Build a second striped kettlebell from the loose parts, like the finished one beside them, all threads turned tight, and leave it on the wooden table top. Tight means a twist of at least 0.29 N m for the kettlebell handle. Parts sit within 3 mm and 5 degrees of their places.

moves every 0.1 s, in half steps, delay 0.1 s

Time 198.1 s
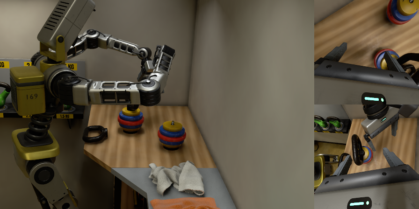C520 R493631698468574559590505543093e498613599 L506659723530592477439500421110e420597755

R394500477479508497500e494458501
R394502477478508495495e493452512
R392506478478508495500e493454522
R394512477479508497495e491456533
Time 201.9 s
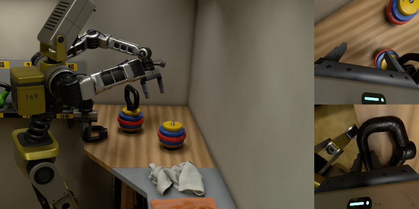C520 R425701681500600500600500509026e480609654 L506659723530593477439500421110e420597755

R499476488500522527500
R504478483501530520500
R508478482500532516500
R512478483500534518500
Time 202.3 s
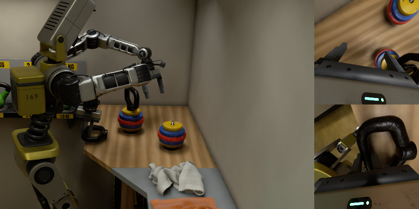C520 R425698679482598502598518496026e488611643 L506659723530592477439500421110e420597755

R514476482501532522500
R516472482504528524500
R517470484506522525500
R519468483507518529500
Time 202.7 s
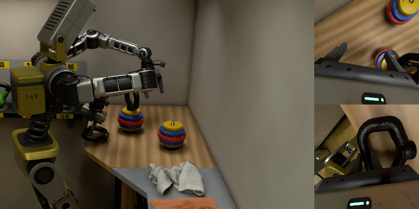C520 R427693676468594510591534476026e495613627 L506659723530592477439500421110e420597755

R521468483509516531500
R523470482511516530500
R523470484510512533500
R520470489512506534500
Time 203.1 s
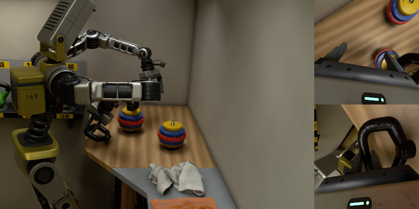C520 R432687672449584521578555470026e499618605 L506659723530592477439500421110e420597755

R522470489514504534500
R524472488514502532500
R524474488514502532500
R524478490514500532500
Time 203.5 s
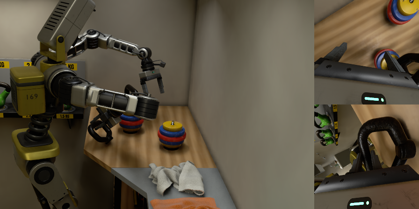C520 R436682670430565530560576475026e496627587 L506659723530592477439500421110e420597755

R526480488514500532500
R526482488510502526509
R528488487500502502500
R530492487489500478500
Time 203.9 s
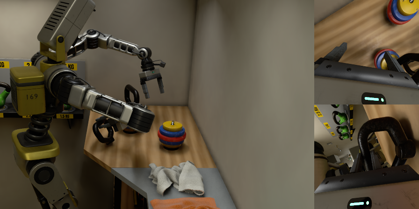C520 R442678668418543536540590483026e492634578 L506659723530592477439500421110e420597755

R530496487484500469500
R529502485484500469500e506452501
R533502482484500469500e504454501
R535506482484500467500
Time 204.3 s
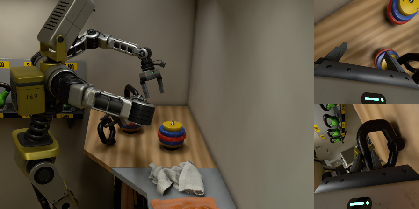C520 R448676665428561533557579476028e493625577 L506659723530592477439500421110e420597755

R531510483482498465500
R525514486480500468516
R516510490483500469500
R507502496487500470500
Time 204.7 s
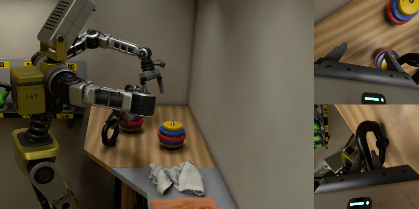C520 R455677662446581524574559468041e494618579 L506659723530593477439500421110e420597755

R502504500487500470500
R500508500487500472500
R500510500487500472500
R500512500487500472500
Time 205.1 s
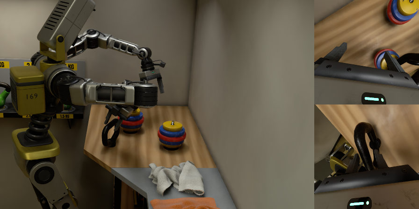C520 R456679661466593515585537463045e495612586 L506659723530593477439500421110e420597755

R500512500487500472500
R502512500487500472500e504470561
R503512497487500470500
R506510499487500472500
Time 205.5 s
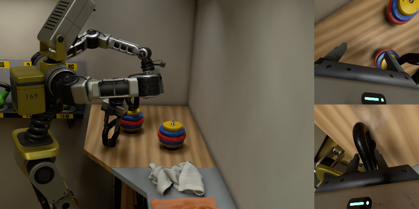C520 R456681661487599506591514461045e497606598 L506659723530593477439500421110e420597755

R504506499492500485500
hold
hold
hold
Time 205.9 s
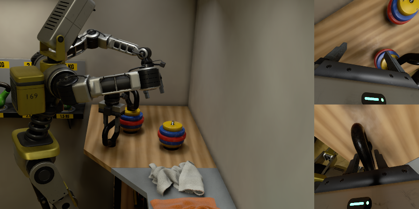C520 R457683661500600500592500460045e497603606 L506659723530593477439500421110e420597755

hold
hold
hold
R500502500500490500500
R498502500500484498460
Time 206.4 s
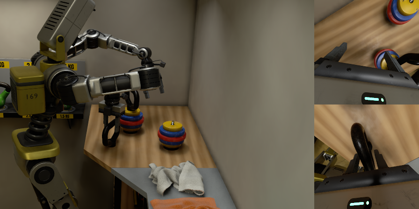C520 R457683661500600500592500460045e497603606 L506659723530592477439500421110e420597755

R498500500500488498460
R500498500500496500460
hold
R500498500500500500500
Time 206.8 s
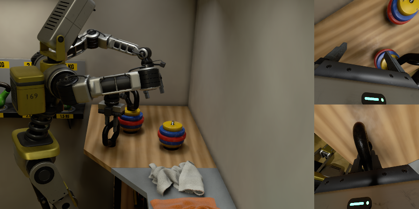C520 R457683661500600500595500468026e497603606 L506659723530593477439500421110e420597755

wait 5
R500496500
hold
hold
R498476500
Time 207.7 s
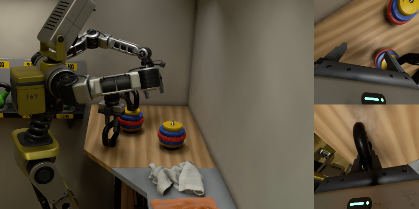C520 R457683661500600500595500468026e497603606 L506659723530593477439500421110e420597755

R502454500
R513430503
R530412503502502500500
R561418506
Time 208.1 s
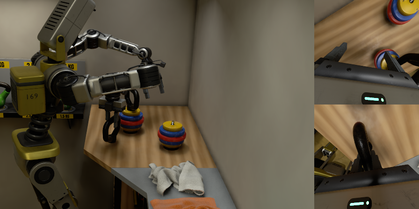C520 R458675661500600499595500468026e496599603 L506659723530593477439500421110e420597755

R588436506502504500500e487484452
R600448507e489492463
R603452509501504498500e494498475
R604454506501504498500e496498484
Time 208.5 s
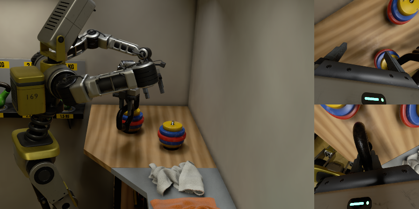C520 R475662662499600500594501466026e494596593 L506659723530593477439500421110e420597755

R604456506e497496495
R605456508500504498500e499496506
R605456508e502496516
R605456508501504498500e503494522
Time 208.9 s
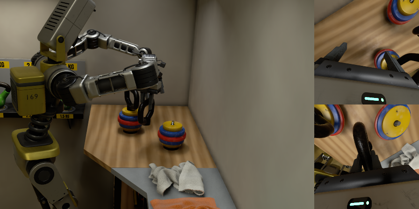C520 R499654664499600499593500464026e493596592 L506659723530593477439500421110e420598755

R602458507e502494528
R592470507501502498500e504498534
R576484507e506504534
R544490504500502498500e503502522
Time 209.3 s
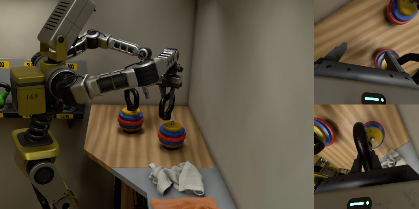C520 R521648665499600500592501462026e494596598 L506659723530593477439500421110e420597755

R513488503e500500508
Re499496502
hold
hold
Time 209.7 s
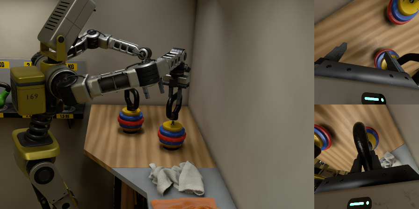C520 R527648665500600500592500461026e495597601 L506659723530593477439500421110e420597755

hold
hold
R496490501
hold
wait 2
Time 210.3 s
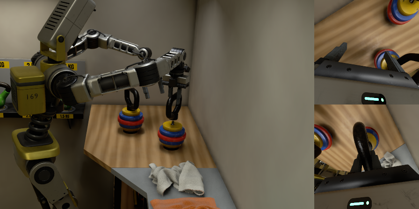C520 R526648666500600500592500461026e495596601 L506659723530593477439500421110e420597755

R498494500502500501500
R498498500
R500504498
R500508498
R498508499
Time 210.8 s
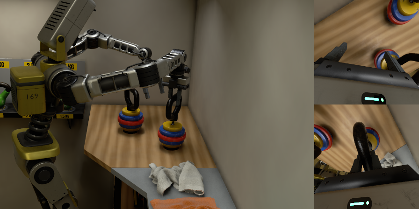C520 R527649666499600501592501461026e495597600 L506659723530593477439500421110e420597755

R498508500
hold
hold
hold
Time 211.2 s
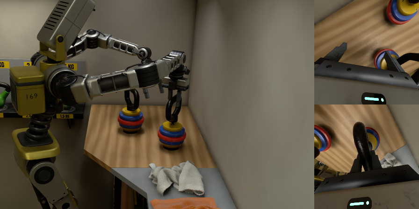C520 R526650666500600501592500461026e495598600 L506659723530592477439500421110e420597755

R498510500500500502500
R500508500
R500502498
R500496498
hold
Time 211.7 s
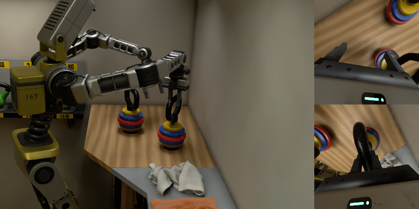C520 R526650666499600501592501461026e495598600 L506659723530592477439500421110e420597755

R502494500
hold
R504496499
R502498500
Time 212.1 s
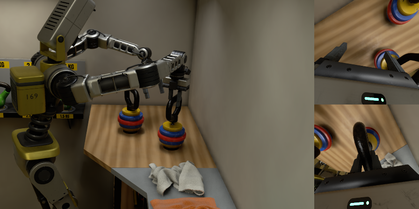C520 R527650666498600501592502461026e495598601 L506659723530593477439500421110e420597755

R500502500
R500504500
R500508498
hold
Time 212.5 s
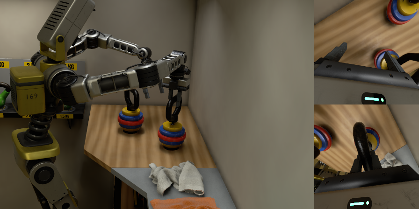C520 R527650666499600501592501461026e495598601 L506659723530592477439500421110e420597755

R500508500
hold
hold
R500496500
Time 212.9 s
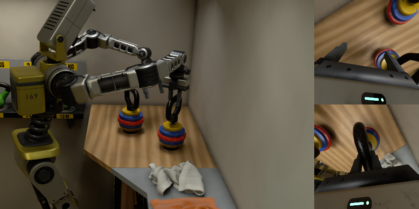C520 R527650666499600501592501461026e495598601 L506659723530592477439500421110e420597755

R500486498
R500484498
hold
hold
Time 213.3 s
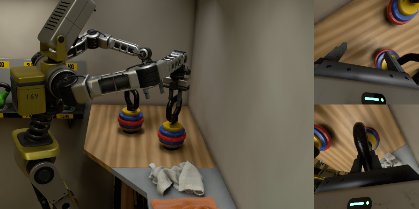C520 R527650665499600500592501461026e495598600 L506659723530593477439500421110e420597755

hold
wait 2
R499488502
R501490504
R500492502
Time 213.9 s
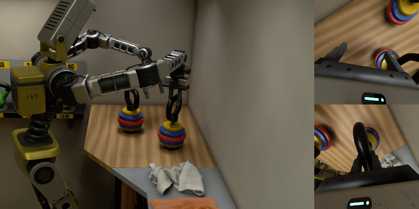C520 R527650666499600501592501461026e495598601 L506659723530593477439500421110e420597755

R498496500
R498498499
R498500499
R498502499
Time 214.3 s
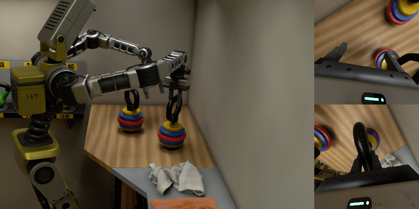C520 R527650666499600501592501461026e495598601 L506659723530593477439500421110e420597755

R498506500
hold
R500508498
hold
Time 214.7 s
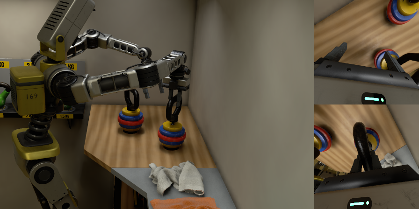C520 R527650666500600501592500461026e495598601 L506659723530592477439500421110e420597755

hold
R500496498
R500486498
R499484496e496488499
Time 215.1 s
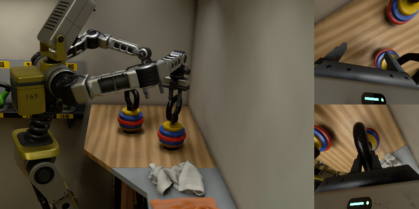C520 R527650666499600501592501461026e495598601 L506660723530593477439500421110e420597755

Re496488499
R498488500
R499492502
R498496500
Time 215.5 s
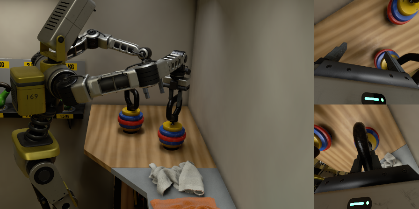C520 R527650665499600500592501461026e495598601 L506659723530593477439500421110e420597755

R498498500
R498500500
R498500500
hold
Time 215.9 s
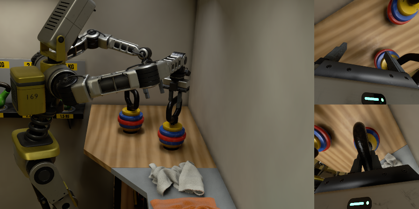C520 R527652665499600500592501461026e495598600 L506659723530593477439500421110e420597755

hold
hold
R498492499
R496494501500502500500
R496494501500516500500
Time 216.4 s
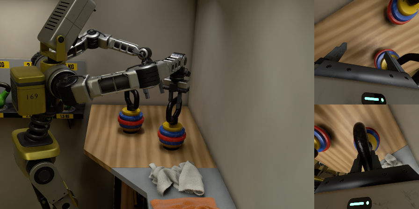C520 R527653665499600501592501461026e495599600 L506659723530593477439500421110e420597755

R499492502500528500500
R499492502500534500500
R499492502500534500500
R499492502500534500500
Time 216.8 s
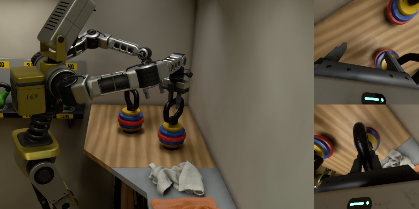C520 R527653665499600501582501443026e495598600 L506659723530593477439500421110e420597755

R499492502500536500500
R499492502500536500500
R499492502500534500500
R499492502500534500500
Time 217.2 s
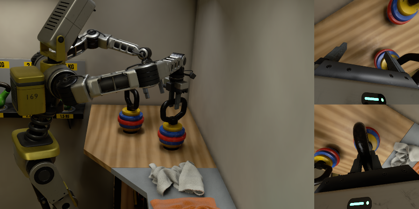C520 R527653665500600501564501423026e495598600 L506659723530593477439500421110e420597755

R499492502500534500500
R499492502500534500500
R498492500500534500500e496488501
R498492500500536500500e496488501
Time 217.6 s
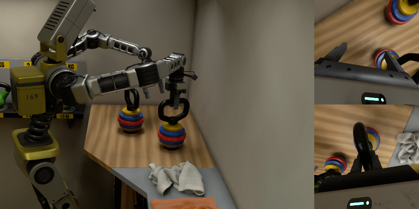C520 R527653665500600501541501409026e495597600 L506659723530593477439500421110e420597755

R498492500500536500500e499494502
R498492500500534500500e499494502
R498492500500534500500e499494502
R498492500500534500500e498494500
